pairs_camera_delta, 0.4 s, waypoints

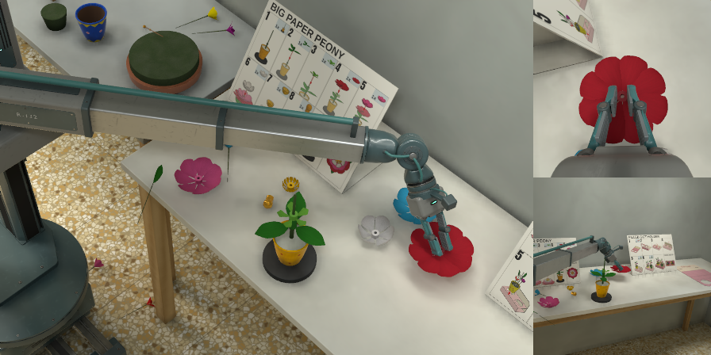R 386 152 1965, 33 91 23, -85 40 -35, 16. Base. Camera 1710, 3 -62 -79

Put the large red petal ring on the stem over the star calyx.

position x=-127 y=-77 z=-106 rotation rx=+0.5 ry=-6.7 rz=-8.8 grip=-3 | base forward=+0 left=+0 turn_left=+0.0
